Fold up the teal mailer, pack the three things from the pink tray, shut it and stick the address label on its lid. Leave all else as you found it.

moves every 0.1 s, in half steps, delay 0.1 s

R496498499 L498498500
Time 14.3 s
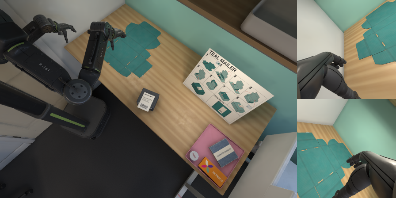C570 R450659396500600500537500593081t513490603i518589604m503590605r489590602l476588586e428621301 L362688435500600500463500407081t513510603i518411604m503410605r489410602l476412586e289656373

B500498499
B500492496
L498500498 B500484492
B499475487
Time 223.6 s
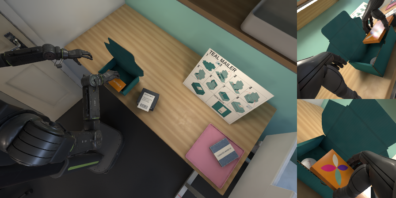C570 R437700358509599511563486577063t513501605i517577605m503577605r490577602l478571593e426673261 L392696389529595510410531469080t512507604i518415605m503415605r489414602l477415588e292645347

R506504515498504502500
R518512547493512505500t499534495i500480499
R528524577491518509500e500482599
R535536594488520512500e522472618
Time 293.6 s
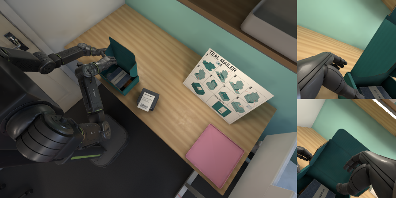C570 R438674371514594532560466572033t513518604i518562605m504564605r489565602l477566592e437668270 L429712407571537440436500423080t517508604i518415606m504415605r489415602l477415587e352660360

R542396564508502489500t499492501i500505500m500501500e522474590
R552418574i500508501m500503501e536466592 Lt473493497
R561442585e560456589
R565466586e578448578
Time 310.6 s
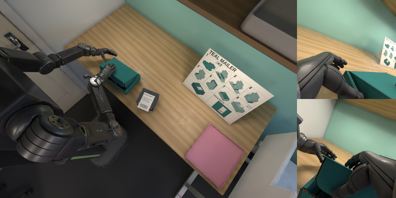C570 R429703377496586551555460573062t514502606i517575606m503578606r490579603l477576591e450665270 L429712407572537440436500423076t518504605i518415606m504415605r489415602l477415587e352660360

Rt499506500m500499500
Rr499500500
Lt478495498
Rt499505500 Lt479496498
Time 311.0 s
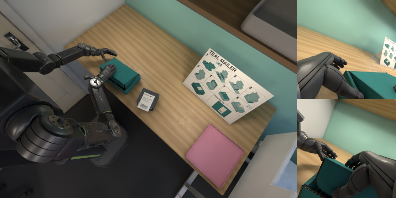C570 R429705376496586552555459572063t514502605i517575606m504579605r490580602l477575592e450666269 L429712407572537440436500423076t518504605i518415606m504415605r489415602l477415587e352660360

Rt499503500 Lt480496498
Rt499502500i500501499
R502504500498500502500t499502500m499500500
R502508500495500503500t499502500
R502510500493500505500t499502500r501500500
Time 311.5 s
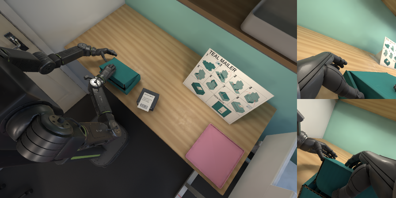C570 R429705377496586551555459573065t514500605i517576605m504579605r489580602l477575592e450666269 L429712407571537441436500423077t519504605i518415606m504415605r489415602l477415587e352660360

R502510500491500507500i500501500
R502508500491500509500l499500500
R502508500489500509500t500504501m500499500r499500500 Lt479496498
R502506500491500507500t500504501
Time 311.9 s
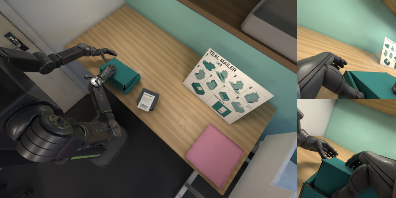C570 R429706376494587548556463574069t513497604i517577605m503580605r490581602l477575592e450666270 L429712407572537441436500423076t519504605i518415606m504415605r489415602l477415587e352660360

Rl500501500
hold
Rl500502499
Rt501506500i500499500l499500500
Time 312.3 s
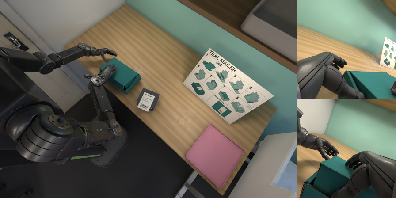C570 R429706376492589545557467575069t513497604i517577605m503581605r490581602l477575592e450665271 L429712407571537441436500423077t519504605i518415606m504415605r489415602l477415587e352660360

Rt501506501
R500504500497500504500t501504500l500499500
R498504498493500505500t500501500i500501500m500499500l501500500
R495504493487500506500t500499500i500501500m500499500
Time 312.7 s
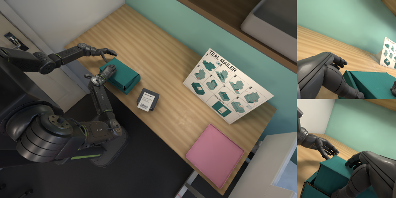C570 R428706376491589545557468575068t514498604i517576605m504581605r490582602l477575591e450665271 L429712407571537441436500423077t519504605i518415606m504415605r489415602l477415587e352660360

R491502489483502506500t500498500i500502500m500501500r500501500 Lt478495498
R488504484481502505500t500499500i500499500m500499500r500499500 Lt478495498
R486504484481502503500t500499500i500501500m500499500r500499500l500501500
R484506482484502502500t500496500i500504500m500501500r500502500l500504499
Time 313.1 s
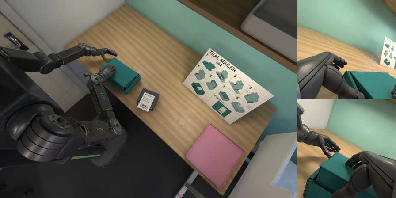C570 R427707374489592537559476577072t514496604i517577605m504584604r490584601l478576591e451665271 L429712407571537440436500423077t519505604i518415606m504415605r489415602l477415587e352660360

R486508484484502500500t499493499i500509500m500506501r500507501l499510495
R486512484484502498500t499498500i500506500m499501501r500502501l499507497
R488512484486502496500t500496499i500507499m499504501r499504501l499509496
R488512486488502496500l500504498
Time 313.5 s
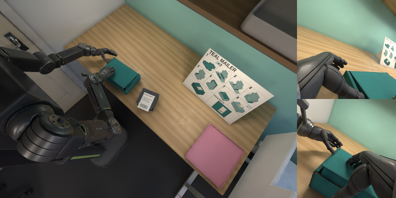C570 R425708372490595529560483578081t513492604i517585605m504590605r490590602l477584588e449665272 L429712407571537440436500423077t519505605i518415606m504415605r489415602l477415587e352660360

R493508491492500497500i500504499l500503498e499500508
Rm499498501
R500502498498500500500t499500500m499496501
Rm500495501r500498500 Lt477495498
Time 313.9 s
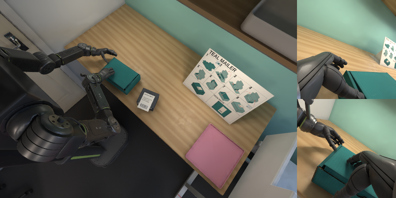C570 R424709370492597525559484579081t513489603i517589604m503594605r489593602l477586587e448665273 L429712407571537440436500423077t519505605i518415606m504415605r489415602l477415587e352660360

Rm500494501
Rt500501500r500497500
R499502496m500493501
R497508494496500499500
R495512491494502499500m499493501
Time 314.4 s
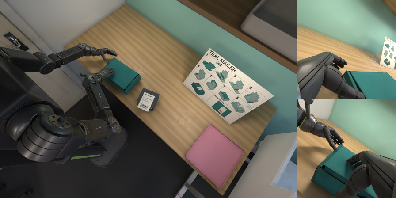C570 R424710370492597525560485579081t513490603i517589604m503592605r489590602l477586587e448665273 L429712407571537440436500423077t519505605i518415606m504415605r489415602l477415587e352660360

R495514491494502497500
R495512493494502497500
R497510495496500499500
Rm500496501 Lt476495497
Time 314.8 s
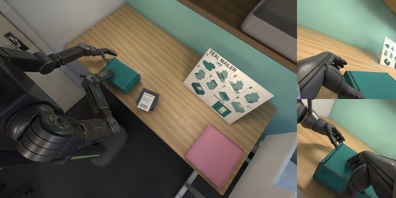C570 R423711369494597522560486579081t513490603i517589604m503589605r489590602l477586587e447666274 L429712407571537440436500423077t519505605i518415606m504415605r489415602l477415587e352660360

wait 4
R500502500
hold
Rm501497501
Lt478495498
Lt479495498
hold
hold
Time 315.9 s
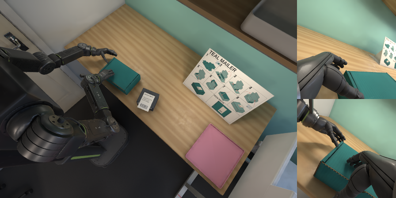C570 R423712369494598521560486579081t513490603i517589604m503589605r489590602l477587586e447666274 L429712407571537440436500423077t519504605i518415606m504415605r489415602l477415587e352660360

Lt480496498
hold
hold
hold
Lt479495498
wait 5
Rm501498501
hold
hold
hold
R501480496 L497484495
R504458488t500504501i500497501m501496500r500497500l500498501 L490462497
R519438466t500506502i500498501m500500499r500496500 L468444496
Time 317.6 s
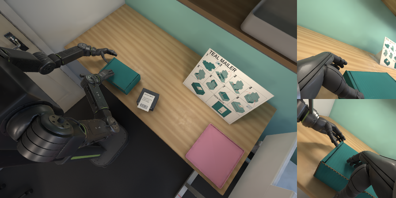C570 R423711368494598521560487579081t513490603i517589604m504589606r489590602l477587586e447666274 L429712407571537440436500423077t517504604i518415606m504415605r489415602l477415587e351661360

R538432443500498498500t500512503i500496501m499499499e549492450 L450434493504500499500t497501500
R565442424503494494500t500502501i500498501m499501500e574484430 L446442484508502501500t510505502e416498480
R590454418503490490500t500498500m500498500e590474418 L457454476511504506500t513506502
R608468418506488487500e600462407 L469468474517506508500
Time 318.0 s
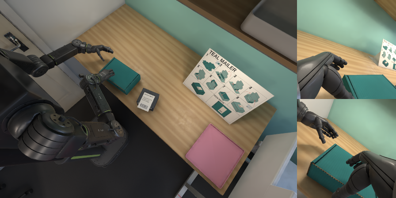C570 R428701362495598521559486580075t513498605i517584606m503587605r489586602l477583588e454665266 L423703406571539442436502423075t502503604i518415606m504415605r489414602l477415587e339662356

R618474420508484485500 L477476475521506511500
R620480420508482483500 L479480475524508513500
R618482420508482483500 L481480475526508514500
R618484420511482481500e583416398 L479480475530508514500
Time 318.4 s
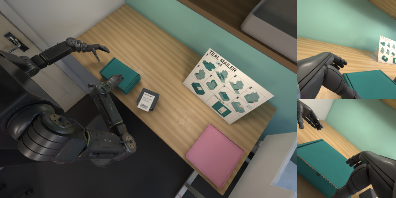C570 R446696349500597525551478583079t513494605i517585605m504585605r489586602l477584588e470658250 L418699403567550444433506426079t512506605i518415606m504415605r489414602l477415587e329661354

R618484422513482482500e574406401 L481480475534508517500
R616486423513482482500 L482482473538508517500
R609488428512482484500 L482484473542510518500
R596490437510484485500 L482484473544508518500t501500500
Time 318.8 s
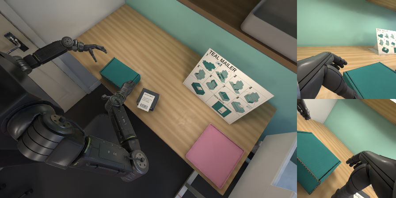C570 R466694336507595532539468586079t513494604i517585605m504585605r489586602l477584588e483643234 L414696399559566453429513430079t512506604i518415606m504415605r489414602l477415587e321658352

R580492447510486487500 L482484473544508518500
R558494460507490491500 L482486473544506516500
R536498473505494495500 L482486473546506517500
R518498484 L484488473546504515500
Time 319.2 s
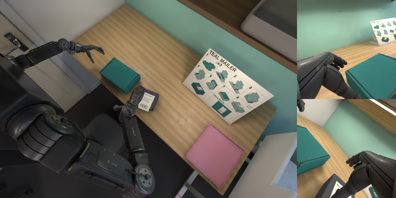C570 R481692327511592538529460587079t513494604i517585605m504585605r489586602l477584588e487632223 L411695396549582469425522438079t513506605i518415606m504415605r489414602l477415587e313655351

L484488473546502515500
L485490474547502513500
L485490474547500511500
R498500500 L487492478545500510500
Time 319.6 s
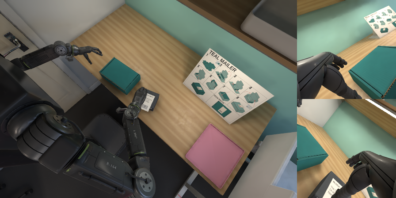C570 R483692325512591539528459587079t513494604i517585605m504585605r489586602l477584588e487630221 L408693392541591492421531446079t513506604i518415606m504415605r489414602l477415587e309655344

L487494480541498508500
L490496484531498506500
L491498489524498503500
L495498493
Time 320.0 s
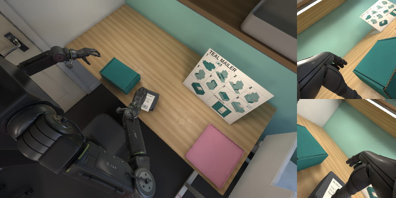C570 R483692325512591539528459587079t513494604i517585605m504585605r489586602l477584588e487630222 L406692390536592514420539454079t513506604i518415606m504415605r489414602l477415587e309657334

hold
hold
hold
hold
L498500498
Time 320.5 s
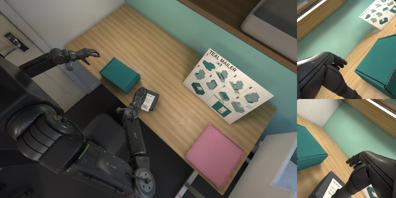C570 R483692325512591539528459587079t513494604i517585605m504585605r489586602l477584588e487630222 L406692389536591519420541456079t513506604i518415606m504415605r489414602l477415587e309657331

hold
R496498497 L498502498
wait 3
R497502490504500499500t500503500i500499500m500497500r500497500l499497502
R495504475506502497500t500508500i500493500m500491500r500491500l500492503
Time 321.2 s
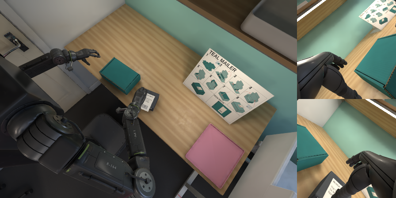C570 R483692325512591539528459587079t513494604i517585605m504585605r489586602l477584588e487630221 L406692389536591519420541456079t513506604i518415606m504415605r489414602l477415587e309657331

R494508455513504496500t500512500i500489500m500488500r500488500l500489503e479492463
R493510436519504493500t500511500i500490500m500488500r500488500
R491514420523506491500t500511500i500490500m500488500r500488500l500490501
R490518410526506489500t500511500i500490500m500488500r500488500l500488500
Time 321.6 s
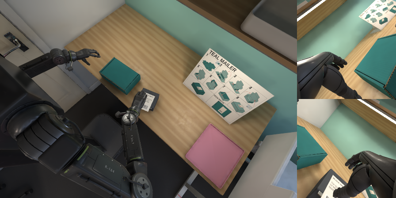C570 R483693320515589544528454584058t513504605i517575606m504574605r489574602l477573591e484629216 L406692389536591519420541456079t513506604i518415606m504415605r489414602l477415587e309657331

R490522412528506490500t500511500i500490500m500488500r500488500l500487500
R491524420528506490500t500510500i500489500m500489500r500490500l500495500
R493526436526506489500t500509500i500494500m500495500r500495500l500496500
R496528455523504491500t500504500i500494500m500496500r500497500
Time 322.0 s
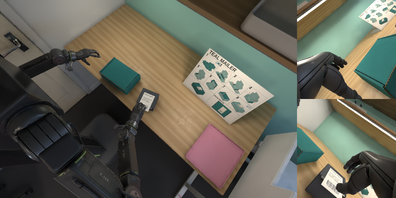C570 R482696306521580556528440575032t513517605i517563606m504560605r489560602l477560592e478627208 L406692389536591519420541456079t513506604i518415606m504415605r489414602l477415587e309657331

R500534474521504493500t500500499m500499500
R502540488519504493500t500507498i500493499m500496499
R505546497517504492500t500502500i500498500m500499500r500499500
R504548501515504494500t500507499i500496499m500499500
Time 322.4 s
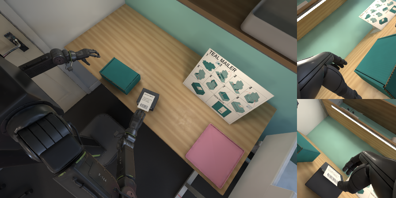C570 R482701300527571565527430566023t513521604i517557606m504556605r489557602l477559592e473631207 L406692389536591519420541456079t513506604i518415606m504415605r489414602l477415587e309657331

R504542501511504495500t500498501i500501500m500501500
R502532500508502497500
R500518500
hold
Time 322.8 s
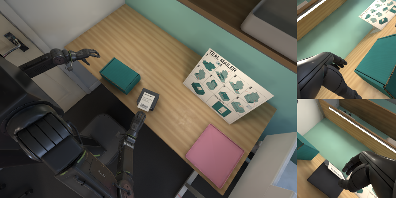C570 R483708301530565570526424560019t513524604i517555605m504556605r489557602l477558592e469639211 L406692389536591519420541456079t513506604i518415606m504415605r489414602l477415587e309657331

R500502500
hold
hold
R509508521t500501500m500501500r500499500l500499500
R517516541m500499500
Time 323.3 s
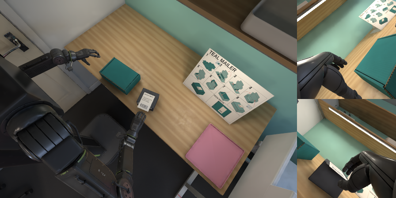C570 R483709301530564570526423559021t513523605i517556605m504556605r489557602l477558592e469640212 L406692389536591519420541456079t513506604i518415606m504415605r489414602l477415587e309657331

R521516553
R521510551
R518502545
R513500534
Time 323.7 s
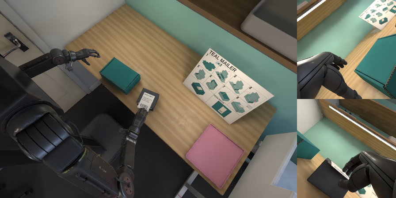C570 R486712308530564571526423559019t513523605i517556605m504555605r489556602l477558592e469644216 L406692389536591519420541456079t513506604i518415606m504415605r489414602l477415587e309657331

R507498521
hold
hold
R500500500t500503500i500497500m500498500r500497500l500498500
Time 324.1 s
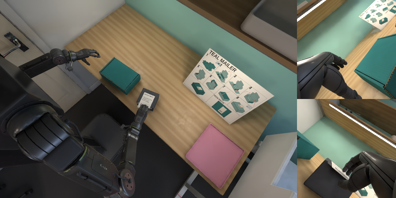C570 R488712312530564570526423559019t513524605i517556605m504555605r489556602l477558592e469646219 L406692389536591519420541456079t513506604i518415606m504415605r489414602l477415587e309657331

Rt500505500i500495500m500496500r500495500l500495500
Rt500505500r500495500
Rt500505500i500495500m500496500r500495500l500495500
Rt500505500i500495500m500496500r500495500l500496500
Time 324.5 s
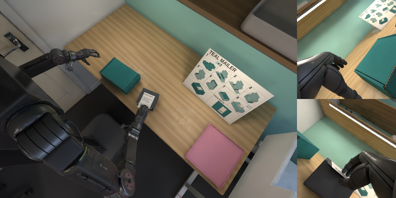C570 R488712313530564570526423559011t513528605i517551605m504551605r489551602l477553592e469646219 L406692389536591519420541456079t513506604i518415606m504415605r489414602l477415587e309657331

Rt500505500i500495500m500496500r500495500l499496500
Rt500505500m500496500r500495500l499495500
Rt500506498i500496499m500499500l500495500
Rt502517492i500491496m500496497r500497499
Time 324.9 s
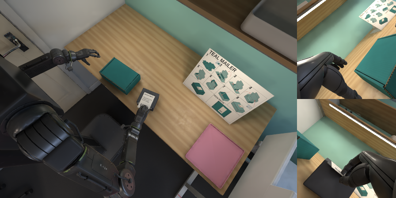C570 R488712312530564570526423559006t513530605i517548606m504549606r489546603l476548592e469646219 L406692389536591519420541456079t513506604i518415606m504415605r489414602l477415587e309657331

Rt503527486i499486493m500493496r501495498
Rt503527486i499485493m500492496
Rt503522489i499485493m500491496r501493497
Ri500484493
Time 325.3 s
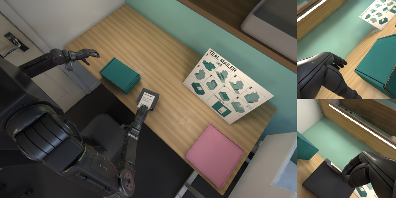C570 R488711312531564571525423559000t513537603i516547605m504549605r489547603l477545592e469646219 L406692389536591519420541456079t513506604i518415606m504415605r489414602l477415587e309657331

hold
hold
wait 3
R499502496
R494490487t503520490r502492497
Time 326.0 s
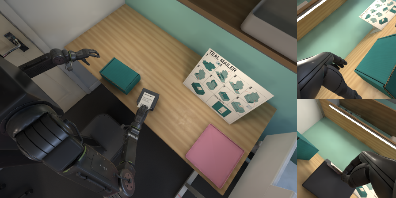C570 R488711313531563571525423558000t512537603i514547605m503549605r489546603l477545592e469646219 L406692389536591519420541456079t513506604i518415606m504415605r489414602l477415587e309657331

R489476474
R483460461
R479444451t503520490i502483493l500499500
R478428455
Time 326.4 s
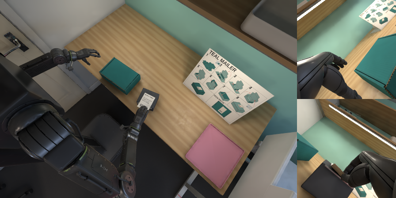C570 R487708310530565570525424559000t513537603i514546604m503544603r490542601l477545592e470643215 L406693389536591519420541456079t513506604i518415606m504415605r489414602l477415587e309657331

R483418463t501519490r500501500
R487416476t499519490i498486493
R490420484
R493444491
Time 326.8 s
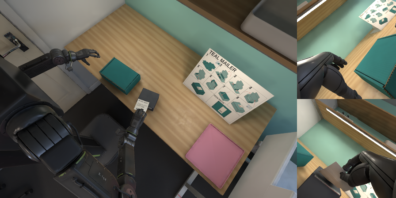C570 R484696303530565570526424559000t516538603i521544605m503546604r491540600l477544592e474632208 L406692389536591519420541456079t513506604i518415606m504415605r489414602l477415587e309657331

R497468495i493490495m501492496
hold
hold
Rt504519490i499486493m500490495l500499500
